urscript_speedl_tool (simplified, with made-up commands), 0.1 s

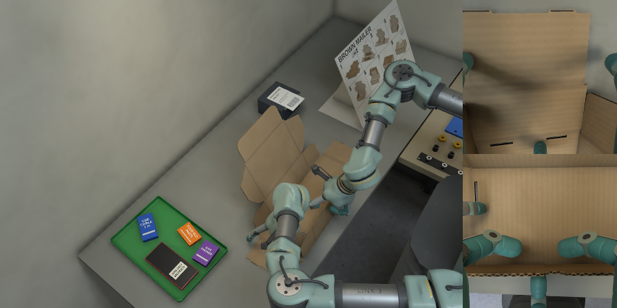R 190 1149 730, -30 93 22, 89 19 41, 41, tips 0 -29 132, 24 15 132, -25 13 132. L 44 1187 626, -14 99 2, -98 -14 13, 142, tips 0 82 147, 73 -41 146, -73 -41 146. Base. Camera 1208, -6 77 63, 100 8 0

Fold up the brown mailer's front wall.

right: speedl(in_tool([-0.002, -0.002, -0.001, 0.00, 0.00, 0.00]), a=5)
right: rq_move(186)
right: set_thumb([0.000, 0.000, 0.000])
right: set_index([0.000, 0.000, 0.000])
right: set_middle([0.000, 0.000, 0.000])
left: speedl(in_tool([0.003, 0.001, 0.000, 0.00, 0.00, 0.00]), a=5)
left: rq_move(13)
left: set_thumb([0.000, 0.000, 0.000])
left: set_index([0.000, 0.000, 0.000])
left: set_middle([0.010, 0.000, 0.000])
set_base([0.000, 0.000, 0.00])
